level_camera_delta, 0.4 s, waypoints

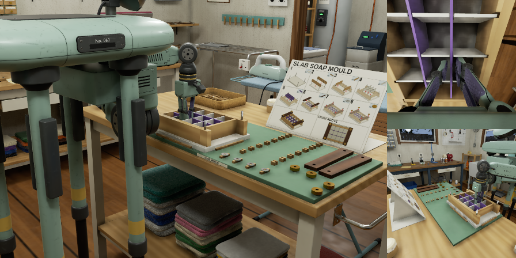R -17 440 1491, 0 100 0, -74 0 -67, 18. Base. Camera 1354, 0 31 95, 100 -1 0

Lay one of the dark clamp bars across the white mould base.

R501484500 B500500500
